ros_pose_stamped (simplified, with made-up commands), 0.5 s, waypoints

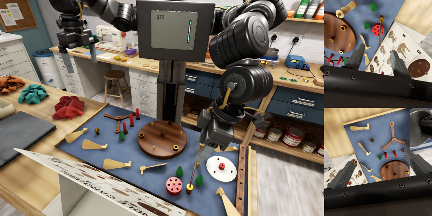R 414 -329 341, 0 0 -100, -96 29 0, 110. L 685 121 241, -3 -24 -97, 99 -12 0, 56. Camera 990 40 587, -80 -8 -59, -12 99 3
right_pose: {position: {x: 0.4141, y: -0.3289, z: 0.3406}, orientation: {x: -0.595, y: 0.804, z: -0.001, w: 0.002}}
right_gripper: {position: 0.1100}
left_pose: {position: {x: 0.6852, y: 0.1213, z: 0.2411}, orientation: {x: 0.741, y: 0.660, z: -0.092, w: 0.080}}
left_gripper: {position: 0.0561}

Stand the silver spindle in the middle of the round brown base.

right_pose: {position: {x: 0.4134, y: -0.3284, z: 0.3403}, orientation: {x: -0.595, y: 0.804, z: -0.001, w: 0.002}}
left_pose: {position: {x: 0.6899, y: 0.1158, z: 0.2311}, orientation: {x: 0.740, y: 0.661, z: -0.093, w: 0.084}}
left_gripper: {position: 0.0233}
